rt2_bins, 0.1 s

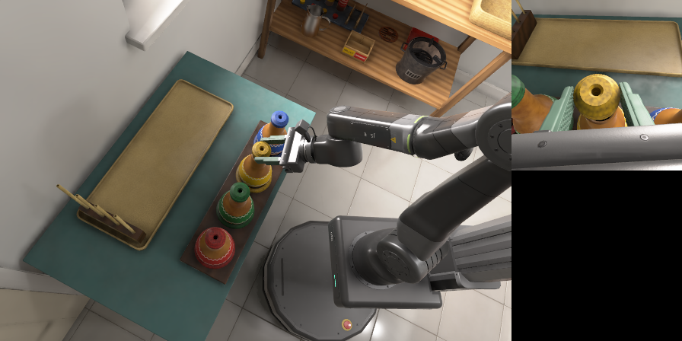R 411 -260 214, 80 -20 -57, -25 -97 0, 51. Base. Camera 524 130 991, -11 -39 -91, -99 -1 13

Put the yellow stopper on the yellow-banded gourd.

0 128 128 128 128 128 128 160 128 128 128
